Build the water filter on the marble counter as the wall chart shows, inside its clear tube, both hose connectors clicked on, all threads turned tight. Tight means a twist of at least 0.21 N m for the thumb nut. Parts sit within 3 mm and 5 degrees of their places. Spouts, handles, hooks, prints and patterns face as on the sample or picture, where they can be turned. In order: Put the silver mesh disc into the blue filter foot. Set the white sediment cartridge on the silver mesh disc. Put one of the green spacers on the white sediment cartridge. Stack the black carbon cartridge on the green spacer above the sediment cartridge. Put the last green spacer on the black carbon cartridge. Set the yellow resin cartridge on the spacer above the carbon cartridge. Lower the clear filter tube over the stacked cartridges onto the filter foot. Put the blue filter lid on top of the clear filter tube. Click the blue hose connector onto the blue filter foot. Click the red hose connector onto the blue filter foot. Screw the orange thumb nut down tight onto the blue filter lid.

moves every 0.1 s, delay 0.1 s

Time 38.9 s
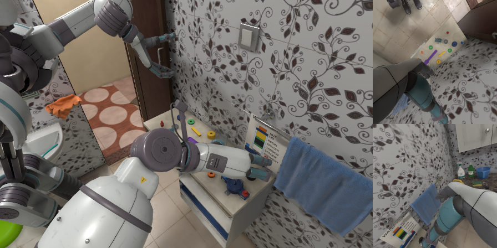C540 R532606342541564564584500446119t521486652i530630654m506630654e422602231 L483583456587521545508405531119t521514652i530370654m506370654e405554540

L504523499473481493500e496533507
L504523499473480494500e495534507
L504523499473480494500e493534506
L503523499473480494500e491532505
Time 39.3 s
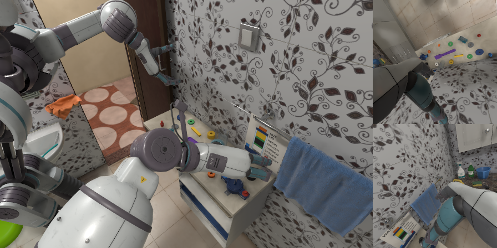C540 R532606342541564565584500446119t521486652i530630654m506630654e422602231 L484594456573536558485426565119t521514652i530370654m506370654e403569543

L503524498473480495500e490533505
L503524498473480496500e489533504
L503522498473479496500e488531504
L502522498472479496500e486531504
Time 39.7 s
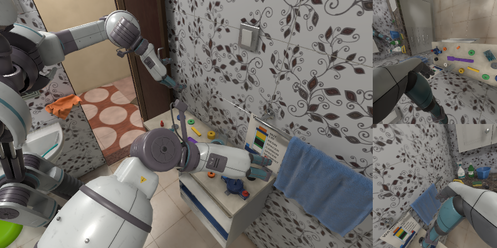C540 R532606342541564565584500446119t521486652i530630654m506630654e422602231 L485605455557557559458458580119t521514652i530370654m506370654e399583545

L503521499473479497500e484530504
L503520499474480497500e484529503
L503519499474480497500e483527502
L503520500474480498500e482528502
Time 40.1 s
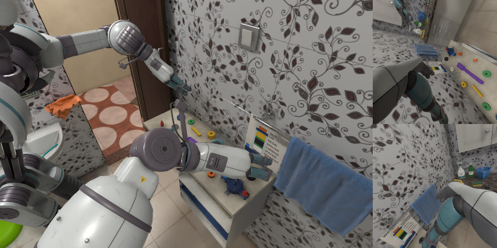C540 R532606342541564565584500446119t521486652i530630654m506630654e422602231 L485615454541578547432492573119t521514652i530370654m506370654e393595546

L504516501474480498500
L503517501475480498500
L503516502476481498500
L503515502477481498500
